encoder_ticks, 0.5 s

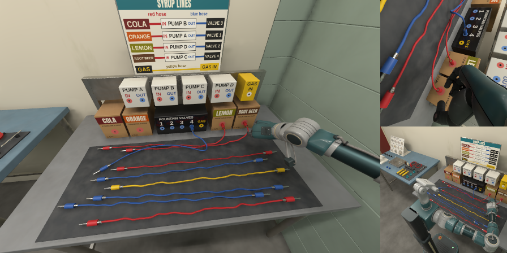R joints 49 83 -57 109 62 -36 -49, 566 -391 112, 61 -49 -62, 46 86 -23, 17, tips 17 25 106, 17 69 107, 7 44 74, -10 40 66, -22 39 59. Torso joints 597. Base. Head -6 41. Camera 135 -12 566, 75 -8 -66, -10 -99 0
2600,2992,1403,3287,2758,1635,1494,17,17,25,106,17,69,107,7,44,74,-10,40,66,-22,39,59,597,0,0,2048,1980,2514

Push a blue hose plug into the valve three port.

2567,2971,1414,3382,2426,1485,1969,17,17,24,106,17,70,107,7,44,74,-10,40,66,-21,39,59,598,0,0,2048,1981,2515
